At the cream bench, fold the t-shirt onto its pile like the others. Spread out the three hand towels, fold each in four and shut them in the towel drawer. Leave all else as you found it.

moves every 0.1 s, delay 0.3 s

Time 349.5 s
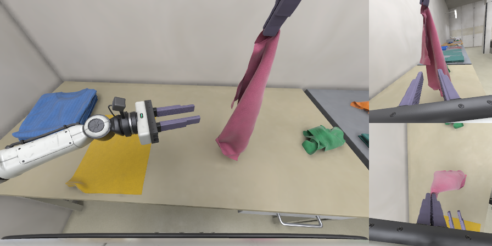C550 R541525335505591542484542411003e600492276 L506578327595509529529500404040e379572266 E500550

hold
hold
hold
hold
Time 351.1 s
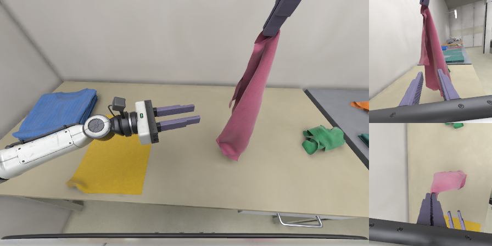C550 R541525335505591542484542411003e600492276 L509578328594509533533500406040e379570268 E500550

L520502511500489500500e525467537
L519503511500491501500e526483528
L520502511500494501500e525494521
L520501510e523497517
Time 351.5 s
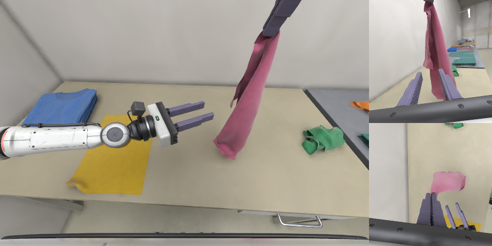C550 R541525335505591542484542411003e600492276 L519578332588507547547499412045e387554285 E500550

L520500510
L519500510
L518499510
L517500510
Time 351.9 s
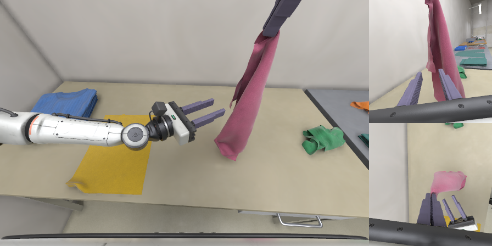C550 R541525335505591542484542411003e600492276 L527578336586507550550500414045e397552293 E500550

L517500511
L516500511
L513499509
hold
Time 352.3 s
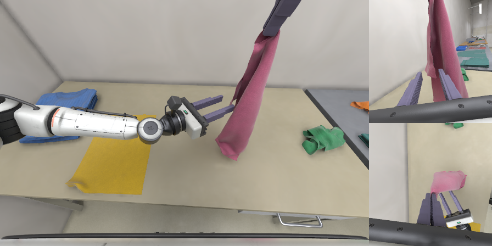C550 R541525335505591542484542411003e600492276 L536578341586507550550500413045e405552297 E500550

L501500501
hold
hold
L501501500500500500490
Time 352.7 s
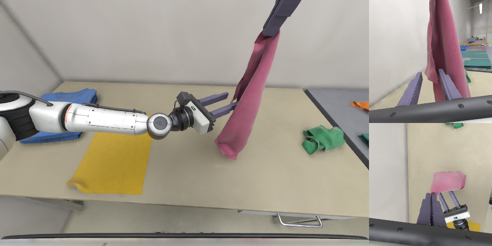C550 R541525335505591542484542411003e600492276 L538578343586507550550500413045e408552299 E500550

L502501501500500500478
L502500501
L502500501500500500467
L502501501
L502501501500500500474
